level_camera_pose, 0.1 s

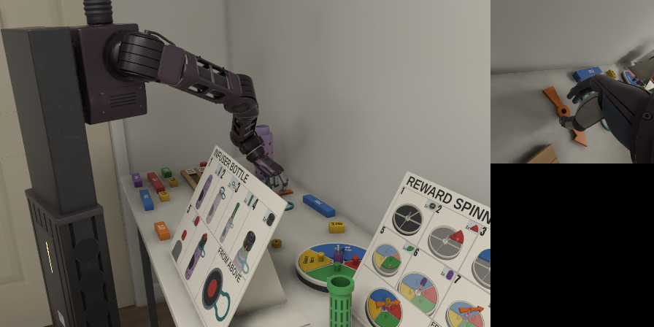R 69 566 1472, 8 99 11, 81 0 -59, 34, tips 13 16 104, 20 63 105, 5 62 105, -8 34 55, -18 33 50. Base. Camera 596, -2 31 95, 100 5 0
R517642618508599511581500441034t500500500i500500500m500500500r500500500l500500500 B500500500

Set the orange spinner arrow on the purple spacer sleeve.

R517646618508599511581500441033
